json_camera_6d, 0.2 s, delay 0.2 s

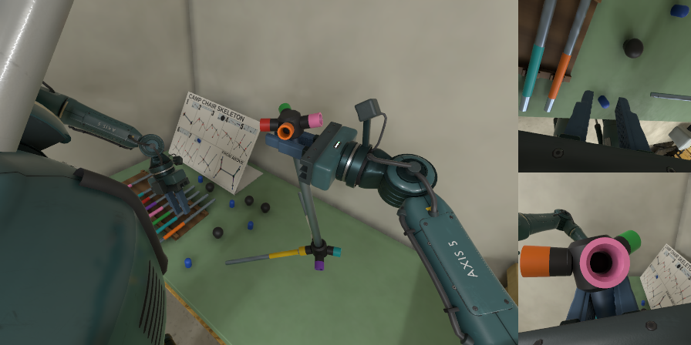R 31 -64 429, -82 -37 44, 57 -61 55, 18. L -234 112 737, 31 90 31, 86 -12 -50, 28. Base. Camera 677, 8 -78 -61
{"right": {"position": [0.031, -0.064, 0.429], "rotation": [-0.062, -0.701, -0.710, 0.568, -0.610, 0.553], "gripper": 0.018}, "left": {"position": [-0.234, 0.112, 0.737], "rotation": [0.416, -0.417, 0.808, 0.856, -0.121, -0.503], "gripper": 0.028}, "base": [0.000, 0.000, 0.000]}

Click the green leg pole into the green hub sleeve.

{"right": {"position": [0.031, -0.064, 0.428], "rotation": [-0.067, -0.701, -0.710, 0.569, -0.612, 0.550], "gripper": 0.000}, "left": {"position": [-0.311, 0.095, 0.782], "rotation": [0.552, -0.474, 0.686, 0.833, 0.352, -0.426], "gripper": 0.028}, "base": [0.000, 0.000, 0.000]}
